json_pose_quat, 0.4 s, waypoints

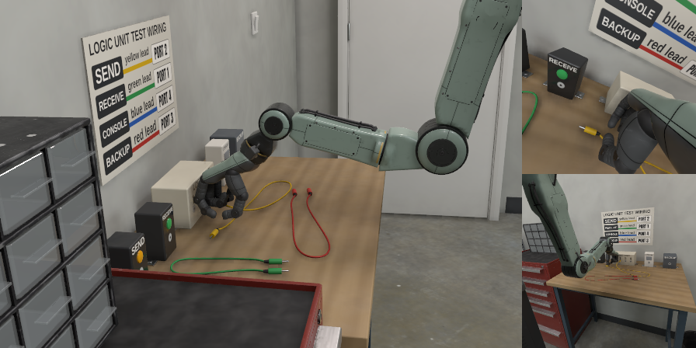R 592 230 886, -2 16 -99, 99 17 1, 4, tips 22 40 128, 24 74 131, 8 53 89, -13 49 80. Base. Camera -229 1215 1438, 55 -77 -33, -82 -57 -4
{"arm": {"position": [0.592, 0.230, 0.886], "rotation": [0.062, -0.643, -0.761, -0.056], "gripper": 0.004, "thumb": [0.022, 0.040, 0.128], "index": [0.024, 0.074, 0.131], "middle": [0.008, 0.053, 0.089], "ring": [-0.013, 0.049, 0.080]}, "base": [0.000, 0.000, 0.000]}

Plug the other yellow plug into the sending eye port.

{"arm": {"position": [0.587, 0.252, 0.869], "rotation": [0.064, -0.609, -0.789, -0.052], "thumb": [0.021, 0.040, 0.128], "index": [0.023, 0.073, 0.131], "middle": [0.008, 0.052, 0.089], "ring": [-0.013, 0.048, 0.079]}, "base": [0.001, 0.000, 0.000]}
